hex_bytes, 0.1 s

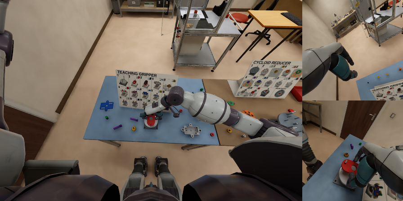R 1 656 233, -6 99 -16, -100 -6 3, 29, tips 24 25 134, 24 92 136, 9 56 79. L -182 97 564, 0 100 0, 0 0 -100, 12, tips 22 -35 154, 23 -81 155, 9 -54 93. Base. Head 0 60. Camera 748, 0 87 50, 100 0 0

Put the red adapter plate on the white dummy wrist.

7FC7FE81D800800800E36800800800800800800800800800800800800800800800E5C800800800800800800800800800800800800800800
